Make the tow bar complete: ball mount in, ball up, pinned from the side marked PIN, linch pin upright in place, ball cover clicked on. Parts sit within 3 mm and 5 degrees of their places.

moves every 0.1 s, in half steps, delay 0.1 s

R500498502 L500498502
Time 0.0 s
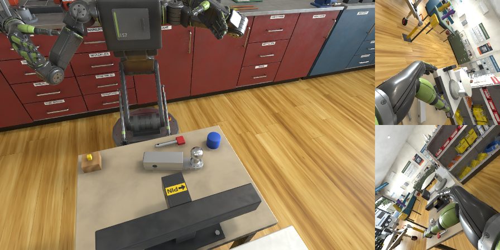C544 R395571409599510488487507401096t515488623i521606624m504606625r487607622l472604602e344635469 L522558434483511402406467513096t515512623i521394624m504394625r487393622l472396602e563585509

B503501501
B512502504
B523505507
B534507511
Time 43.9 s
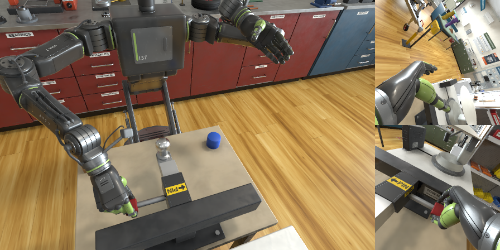C544 R469641314530595505539492408019t515525624i514573625m506545563r490543556l478542551e385582380 L562558392495511401405467501096t515512623i521394624m504394625r487393622l472396602e594585471

R532498512
R546496515
R549494518
R549494518
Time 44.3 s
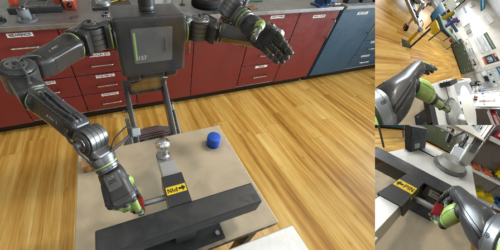C544 R476642317530595505539492408019t515525624i514573625m506545563r490543556l478542551e390583378 L562558392495511401405467501096t515512623i521394624m504394625r487393622l472396602e594585471

R547494518e536492490
R539496515t505541481
R529496513
R525496512
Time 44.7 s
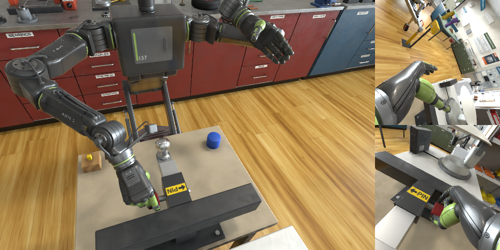C544 R486642320530595505539492408019t515525624i514573625m506545563r490543556l478542551e396582377 L563558392495511401405467501096t515512623i521394624m504394625r487393622l472396602e594585471

R520496510
R511496506
R503496503
hold
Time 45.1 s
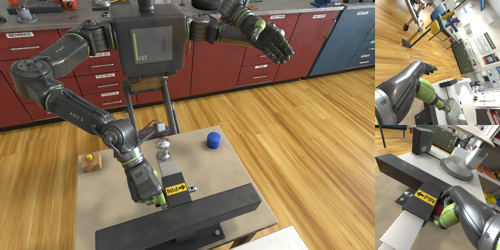C544 R489642321530595504538492408019t515525624i514573625m506545563r490543556l478542551e397582376 L562558392495511401405467501096t515512623i521394624m504394625r487393622l472396602e594585471

hold
R502496505494498498500
R502496507491498496500
R501496509489498496500
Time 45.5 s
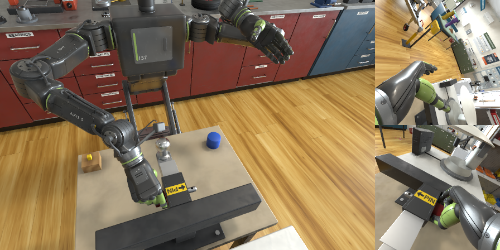C544 R489642321530595502539490408019t515525624i514573625m506545563r490543556l478542551e397583377 L562558392495511401405467501096t515512623i521394624m504394625r487393622l472396602e594585471

R501498509489500496500t504532488i507461485
R502498507493500497500t501512497i502486497
Rt500499500i500501500
Rt500497500i500504500
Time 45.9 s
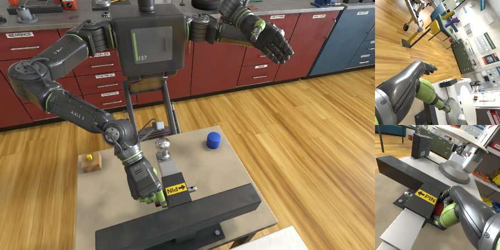C544 R489642321532595496538483409020t514524624i514573625m506545563r490543556l478542551e395584377 L562558392495511401405467501096t515512623i521394624m504394625r487393622l472396602e594585471

Rt501496500i500505500
Rt501487500i501511500m500499505r500498504l500499504
Rt501489500i502512500m500498507r500499504l500499503
Rt500493500i502512500m500499508r500498507l501498506
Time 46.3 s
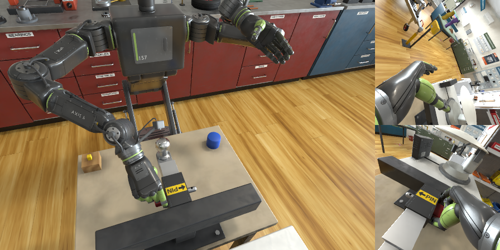C544 R489642322532594496538483409032t515516624i514581625m506544565r490542558l478541552e395584377 L562558392495511401405467501096t515512623i521394624m504394625r487393622l472396602e594585471

Rm500500506l500499503
Ri502505501m500500505r500500504
Rt500501501r500500502l500500502
Rr500500502
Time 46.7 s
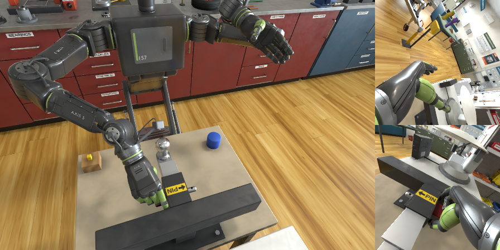C544 R489642322532595496538483409039t515512624i515588625m506544573r490541564l478540556e395584377 L562558392495511401405467501096t515512623i521394624m504394625r487393622l472396602e594585471

Ri502501500
Rr500500502l501500502
Ri502500500
R501496503i502500500
R499480504i502499500
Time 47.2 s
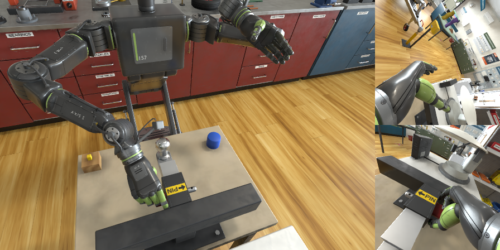C544 R489642321532594496538483409038t515513625i515588625m506543574r490541566l479539559e395584377 L562558392495511401405467501096t515512623i521394624m504394625r487393622l472396602e594585471

R492460505t500499499i501497500
R474442507498496499500i500495500e471466508
R457438505496492500500i499495500
R459454506493482502500t500503500
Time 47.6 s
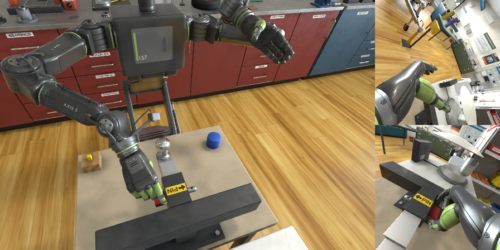C544 R485633322533594496540482410037t515512624i516584625m506543574r490541566l479540559e392580378 L563558392495511401406467501096t515512623i521394624m504394625r487393622l472396602e594585471

R472476511490472505500t501512499i500490499m500500498r500500497l500500498
R481486512485466505500t500503500i500497500m499500500r500499500l500499500
R483486511485466505500t500498500i500499500m500500501
R483486511485466505500m500500501l500500501
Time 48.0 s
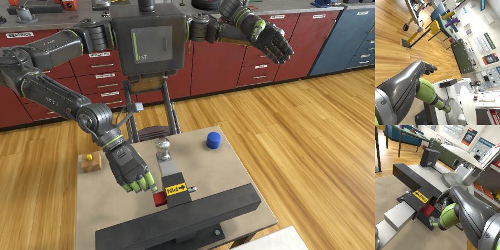C544 R480628324531595494558476422027t515518624i515577625m506543573r490540565l479539559e384576381 L562558392495511401405467501096t515512623i521394624m504394625r487393622l472396602e594585472

R484486513485466505500
R482488513485466505500
R484488513485464505500t500501500
R483488511483464504500
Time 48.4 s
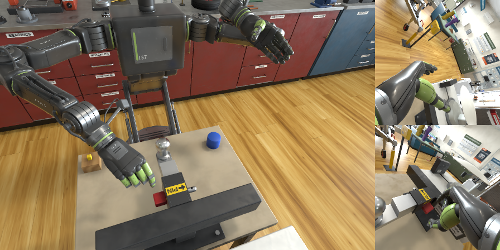C544 R476625326529595491576472442033t515513624i515579625m506543574r490540566l479539559e379577383 L562558392495511401405467501096t515512623i521394624m504394625r487393622l472396602e594585472

R485488511486466503500
R488490510489474502500
R493492508490482503500
R496496505495490502500
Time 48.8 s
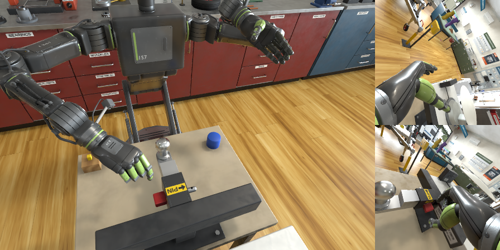C544 R473623328529595489587469462032t515514624i515580625m506543574r490540566l479539559e376581384 L562558392495511401405467501096t515512623i521394624m504394625r487393622l472396602e594585471

R497496503499496502500
hold
hold
hold
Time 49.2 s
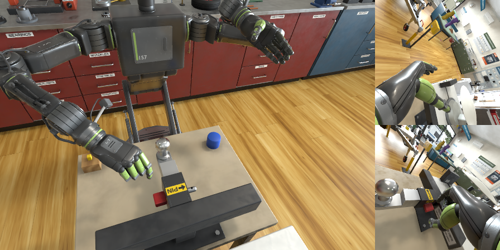C544 R473623328528595488589469465032t515514624i515580625m506543574r490540566l479539559e376581384 L562558392495511401405467501096t515512623i521394624m504394625r487393622l472396602e594585471

B500497500
B500486499
B501470499
B501458498
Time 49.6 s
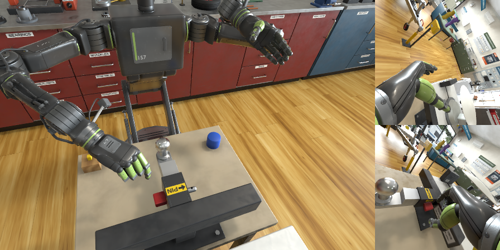C544 R469623327528595488589470465032t515514624i515580625m506543574r490540566l479539559e370581382 L559559391495511401406467501096t515512623i521394624m504394625r487393622l472396602e588585469

B501452498
B501455498
R505496504 B501466499
B501483499
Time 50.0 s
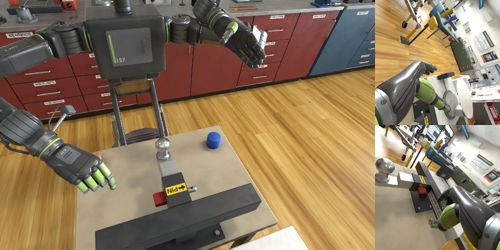C544 R447624319529595489588469465032t515514624i515580625m506543574r490540566l479539559e352581376 L537558382495511401405468501096t515512623i521394624m504394625r487393622l472396602e571585462

hold
hold
hold
hold
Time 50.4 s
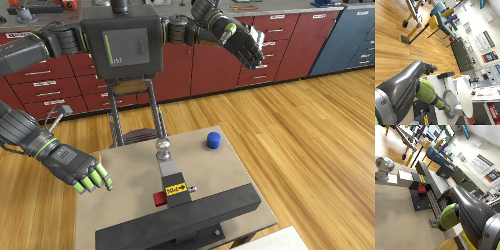C544 R450623320528595488589470465032t515514624i515580625m506543574r490540566l479539559e352581376 L540559383495511401406467501096t515512623i521394624m504394625r487393622l472396602e570585462

hold
hold
hold
hold
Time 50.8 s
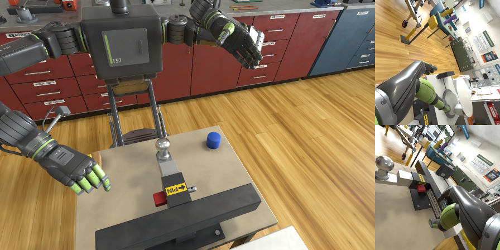C544 R448623319528595488588469465032t515514624i515580625m506543574r490540566l479539559e351581376 L538558382495511401405467501096t515512623i521394624m504394625r487393622l472396602e570585461

hold
Li499500500m500510500r500504501
Li497500500m500534493r500524499l501512505
Li495500500m501555471r501558481l504543504
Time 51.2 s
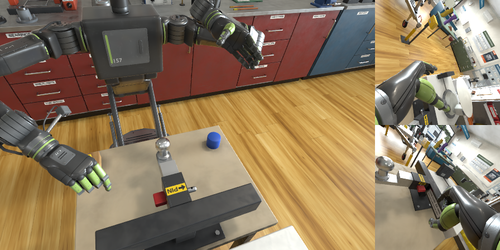C544 R448623319528595488588469465032t515514624i515580625m506543574r490540566l479539559e352581376 L538558382495511401405467502096t515512623i521394624m504399625r487395622l472396602e570585461

Li495500500m502550457r502561455l507563481
Lm502529460r503540449l506551455
Lm501509478l503524457
Lm501502492
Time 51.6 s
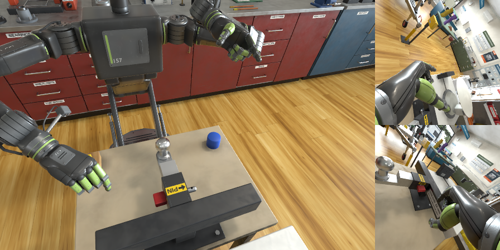C544 R448623319528595488588469465032t515514624i515580625m506543574r490540566l479539559e352581376 L538558382495511401405467501072t515512623i515395624m506456582r490460576l479462576e570585461

Lm500500495l500500494
Lm500500496r500500496l500500496
hold
L496500500499502502500r500500498l501500498
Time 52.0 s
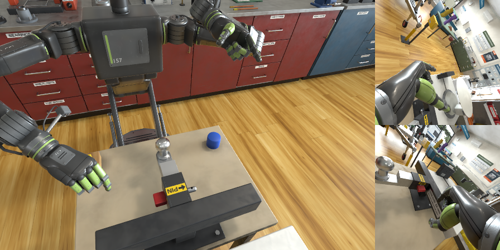C544 R448623319528595488588469465032t515514624i515580625m506543574r490540566l479539559e352581376 L538558382495511401405467501072t515512623i515395624m506456575r490460568l478462561e570585461

L489506496500504504500r500500499l501500499
L479512492504508508500
L471518487504512512500e498500493
L462526486506516517500e501500498
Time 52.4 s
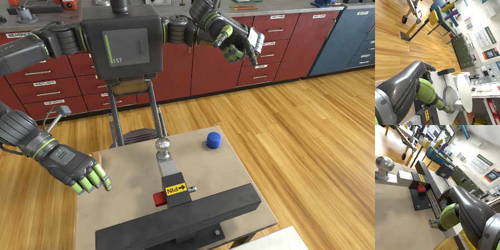C544 R448623319528595488588469465032t515514624i515580625m506543574r490540566l479539559e352581376 L535560381490512401407463505072t515512623i515395624m506456574r490460566l479461560e570586460

L452532485508520520500e501506496
L442538485509524527500e497510490
L431544485514528533500e497508490
L423548489516528538500e497506490
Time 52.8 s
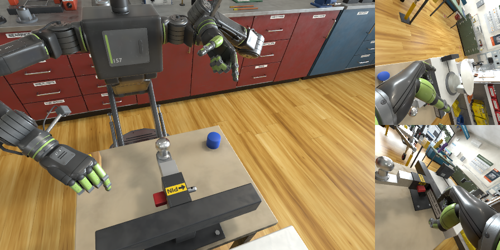C544 R448623319528595488588469465032t515514624i515580625m506543574r490540566l479539559e352581376 L521570376469515406419444518072t515512623i515395624m506456574r490460566l479461560e569587458

L412552495520528544500e497508486
L405552503524530549500e495510485
L395552513528530557500e493512485
L391548524535528562500e495512485
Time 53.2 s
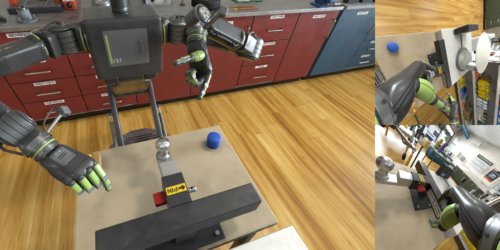C544 R448623319528595488588469465032t515514624i515580625m506543574r490540566l479539559e352581376 L500581376445513417450416520072t515512623i515395624m506456574r490460566l479461560e568589455

L389542536542526566500e492514482
L388534544548522571500e494518483
L387524552555518576500e492516482
L391512560563516577500e492518482
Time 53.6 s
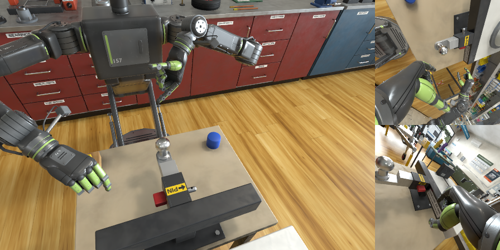C544 R448623319528595488588469465032t515514624i515580625m506543574r490540566l479539559e352581376 L475589385428506430501400491072t515512623i515395624m506456574r490460566l479461560e566592451

L400496563572514577500e488518481
L409484562581510576500e490520481
L417472557589506576500e487522478
L428460550596504574500e483522477
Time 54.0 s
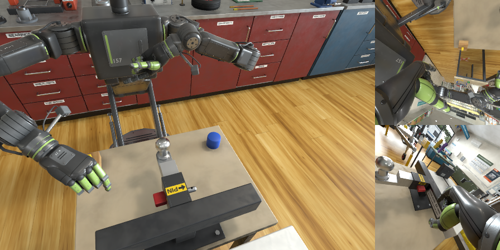C544 R448623319528595488588469465032t515514624i515580625m506543574r490540566l479539559e352581376 L457587397423501436544428446072t515512623i515395624m506456574r490460566l479461560e564594447

L439450539602502571500e486520480
L448444526606500567500e483520477
L456442509609500562500e477518470
L460444494613500557500e476514466
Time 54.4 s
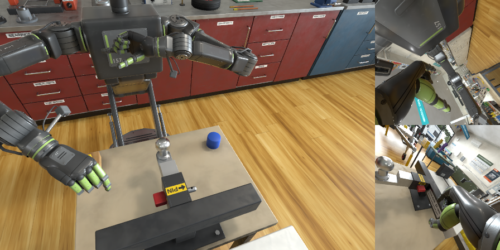C544 R448623319528595488588469465032t515514624i515580625m506543574r490540566l479539559e352581376 L444577403421509439562511422072t515512623i515395624m506456574r490460566l479461560e561597443

L463450480615498551500e473504462
L463460467612494543500e472494460
L459474460606490535500
L456492458602488525500
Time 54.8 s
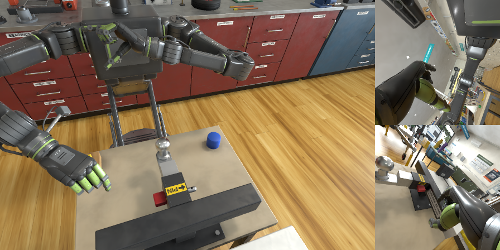C544 R448623319528595488588469465032t515514624i515580625m506543574r490540566l479539559e352582376 L436568398417527452546582467072t515512623i515395624m506456574r490460566l479461560e556597435

L456510463594486516500
L457528465587480506500e466462458
L462544471577476499500e461456460
L468558478572474490500e463450463
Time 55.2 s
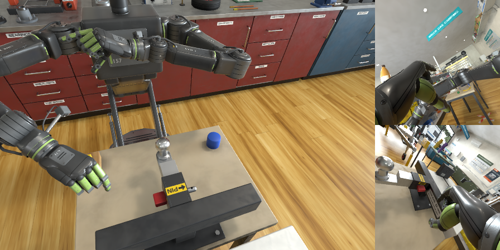C544 R448623319528595488588469465032t515514624i515580625m506543574r490540566l479539559e351581376 L427573390418547467536587533072t515512623i515395624m506456574r490460566l479461560e549590425

L478566484567472486500
L489574490560468482500e467444473
L500574494553466477500e466440477
L511574498546466474500e466446481
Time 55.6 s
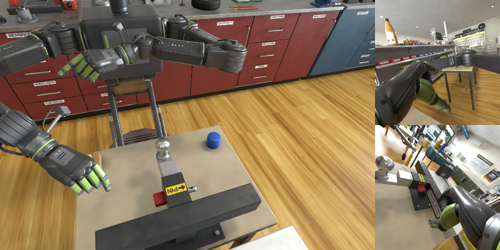C544 R448623319528595488588469465032t515514624i515580625m506543574r490540566l479539559e351581376 L423589386430568478531557576072t515512623i515395624m506456574r490460566l479461560e541580418

L520572503540466472500e468450484
L528566506534468472500e466452488
L533558508527468472500e470456489
L538550507522470474500e470460493
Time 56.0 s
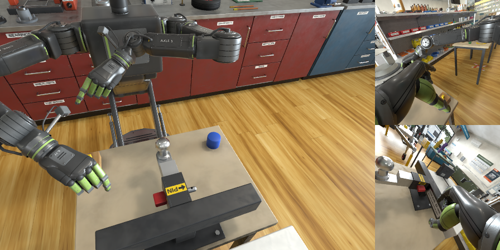C544 R448623319528595488588469465032t515514624i515580625m506543574r490540566l479539559e352581376 L428605387449585485518527595072t515512623i515395624m506456574r490460566l479461560e535570415

L537542509517472476500e472466494
L537534509515476478500e476472495
L533526510512480479500e478474496
L529520508509482482500e482482496
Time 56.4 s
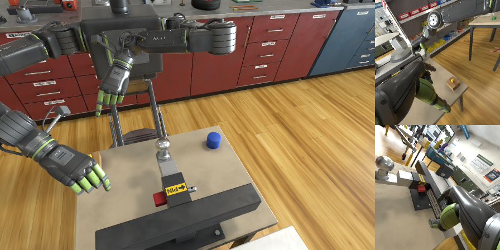C544 R448623319528595488588469465032t515514624i515580625m506543574r490540566l479539559e352581376 L437614388467594489502513599072t515512623i515395624m506456574r490460566l479461560e530563413

L525514507505486487500e485484499
L518508504503490491500
L511504504
L503500503501498498500
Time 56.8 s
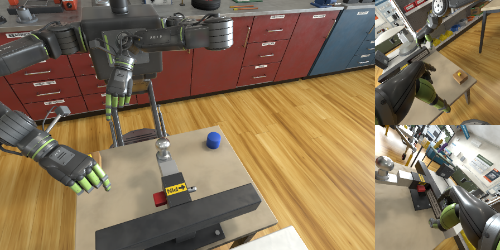C544 R448623319528595488588469465032t515514624i515580625m506543574r490540566l479539559e352581376 L442618389476597490493509599072t515512623i515395624m506456574r490460566l479461560e527559413

hold
hold
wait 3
L502496505
hold
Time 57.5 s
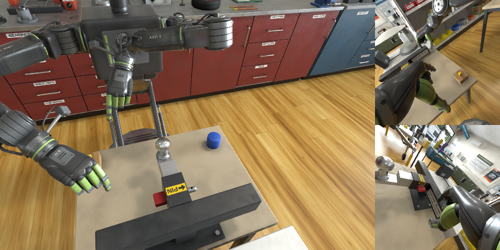C544 R448623319528595488588469465032t515514624i515580625m506543574r490540566l479539559e352581376 L442618389476597490493509599072t515512623i515395624m506456574r490460566l479461560e526559413

hold
hold
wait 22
L490508492500498500500t500498501i500504501
L480520480501494503500t500488502i500517502
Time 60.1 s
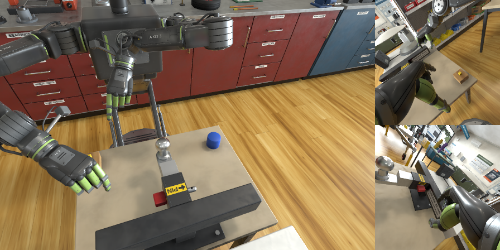C544 R448623319528595488588469465032t515514624i515580625m506543574r490540566l479539559e352581376 L442618389476597490493509599072t515512623i515395624m506456574r490460566l479461560e526559413

L473526475503492503500t500488501i500517501
L471526474503490503500t500487501i500514501
L473526475501490503500i500511500
L474526473501492503500i500512500
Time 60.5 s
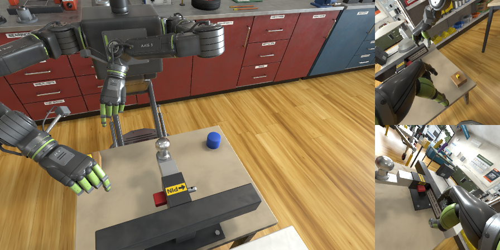C544 R448623319528595488588469465032t515514624i515580625m506543574r490540566l479539559e352581376 L435624383475596490486506599046t515497626i515414626m506456574r490460566l479461560e518564408

L474526473501492503500t500498498i500511500
L474526473501492503500t500493499i500505500
L471526474501492503500t500490500i500505500
L471526474503492503500t500489500e469546486
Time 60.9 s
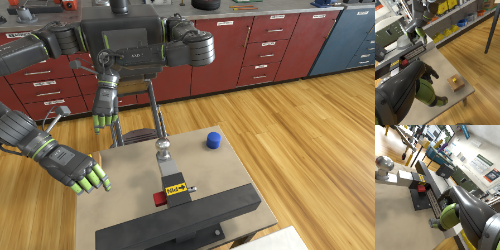C544 R448623319528595488588469465032t515514624i515580625m506543574r490540566l479539559e352581376 L429631376474596491480504598035t515491624i515424626m506456574r490460566l479461560e511570405

L473526475503490503500t500489500e471562487
L474526473501490503500t500497499i500506499e470570489
L472524473501492503500t501483497i502520495m500500498r500499498l500499498e469562493
L473524475501492503500t500498500i500503500m500501500r500499500l500499500e467560496
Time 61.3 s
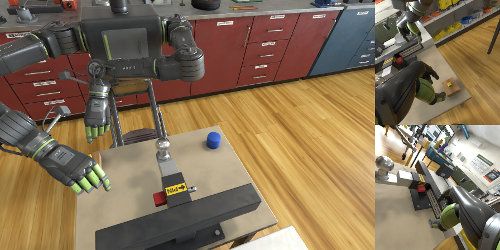C544 R448623319528595488588469465032t515514624i515580625m506543574r490540566l479539559e352581376 L422637370473596491473502596021t516481624i516433624m506456574r490460566l479461559e505583402

L476524478501492503500t501483497i502512497m500500498r500499499l500499499e468558499
L479516482501494503500t499504501i498488502m500500501r500500501l500500501e476548502
L487512489501496503500i499491501e484540503
L495504496e490528503
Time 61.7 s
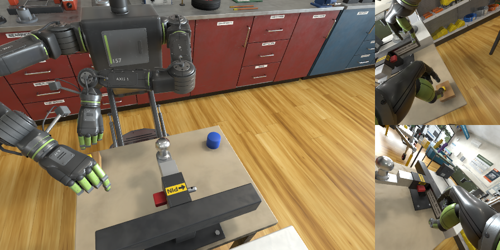C544 R448623319528595488588469465032t515514624i515580625m506543574r490540566l479539559e352581376 L418641366473596492469500595011t516472623i516436624m506457573r490459565l479460559e500592402

hold
hold
hold
hold
L504514501498502499500
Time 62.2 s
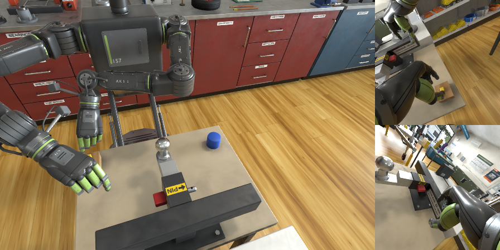C544 R448623319528595488588469465032t515514624i515580625m506543574r490540566l479539559e352581376 L418641366472596491469500595021t515479624i515428625m506456574r490460566l479461560e500595403

L508532501498506499500t501499500e508534507
L508538501500506500500t500495500i500504500m500500499l500500499e513548511
L506534500t500498500i500502500m500500501l500501500e508550514
L504530501499502502500t500496500i500503500m500500499l501500500e502540511
